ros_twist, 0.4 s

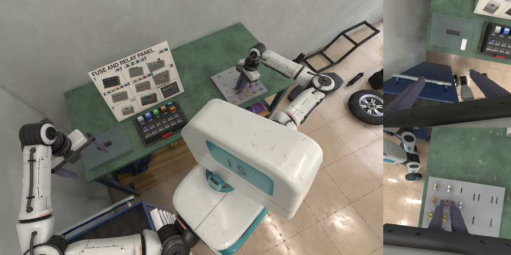R 348 -501 894, 7 19 -98, 95 -32 0, 17. L 468 283 1116, 0 0 -100, 0 -100 0, 128. Base. Camera 25 133 1822, 34 -27 -90, -71 -70 -5

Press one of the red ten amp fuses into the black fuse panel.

right_twist: {linear: {x: 0.000, y: 0.001, z: -0.040}, angular: {x: 0.00, y: 0.00, z: 0.00}}
right_gripper: {position: 0.017}
left_twist: {linear: {x: 0.000, y: 0.000, z: 0.000}, angular: {x: 0.00, y: 0.00, z: 0.00}}
left_gripper: {position: 0.128}
cmd_vel: {linear: {x: 0.000, y: 0.000}, angular: {z: 0.000}}
